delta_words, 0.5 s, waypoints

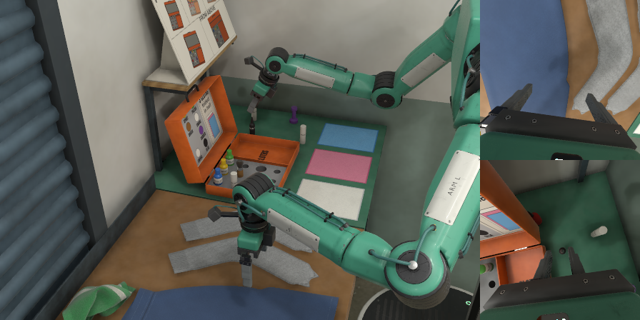R 22 877 1657, -40 90 17, 38 0 92, 32. L 11 885 887, 0 100 0, 32 0 95, 110. Base. Camera 999, -2 55 83, 100 3 0

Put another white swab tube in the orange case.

R right 10 down 23 away 110 cw 2 tipleft 1 L right 0 B500500500
